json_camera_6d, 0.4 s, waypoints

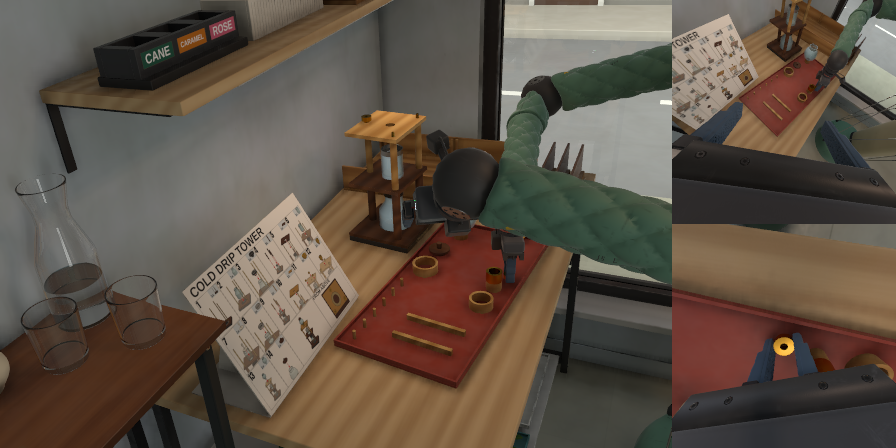R 420 120 1570, 9 87 49, -11 49 -86, 26. L 172 -12 1013, 4 19 98, 100 -9 -2, 110. Camera 927, -9 -87 -49
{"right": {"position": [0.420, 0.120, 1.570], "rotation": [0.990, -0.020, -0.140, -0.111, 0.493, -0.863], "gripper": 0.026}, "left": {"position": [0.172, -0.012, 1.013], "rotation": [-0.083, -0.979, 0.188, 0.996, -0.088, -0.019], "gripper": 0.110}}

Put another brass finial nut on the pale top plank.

{"right": {"position": [0.378, 0.007, 1.532], "rotation": [0.940, -0.231, 0.250, 0.330, 0.432, -0.839], "gripper": 0.015}, "left": {"position": [0.172, -0.012, 1.013], "rotation": [-0.084, -0.978, 0.189, 0.996, -0.089, -0.018], "gripper": 0.110}}
